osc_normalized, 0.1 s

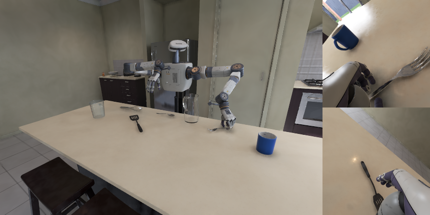R 451 18 1111, 0 0 -100, 100 0 0, 96, tips 15 -12 123, 21 106 124, 4 106 125, -13 107 122, -28 104 102. L 410 578 870, 0 0 -100, -73 -69 0, 18, tips 17 -24 106, 17 -70 107, 6 -43 74, -10 -40 66, -21 -39 60. Base. Camera 1453 730 1373, -79 -52 -32, -54 84 -4

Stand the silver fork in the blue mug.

[0.000, 0.000, 0.000, 0.000, 0.000, 0.000, -1.00, 0.000, 0.000, 0.000, 0.000, 0.000, 0.000, 0.000, 0.000, 0.000, 0.000, 0.000, 0.000, 0.000, 0.000, 0.000, -0.003, 0.001, -0.016, 0.000, 0.000, 0.000, 0.64, 0.000, 0.000, 0.000, 0.000, 0.000, 0.000, 0.000, 0.000, 0.000, 0.000, 0.000, 0.000, -0.002, 0.000, -0.008, 0.000, 0.000, 0.000]
